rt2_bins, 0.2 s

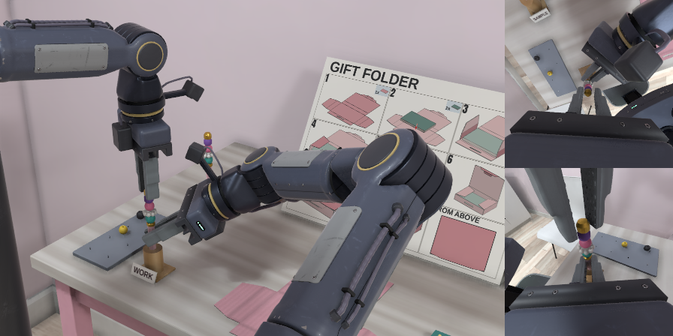R 475 132 70, -22 82 -53, 96 27 1, 9. L 474 131 158, 0 0 -100, -66 -75 0, 21. Base. Camera -455 -413 717, 83 33 -44, 36 -93 -1

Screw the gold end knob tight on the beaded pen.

0 128 128 128 128 128 128 255 129 129 128 128 128 128 255 128 128 128
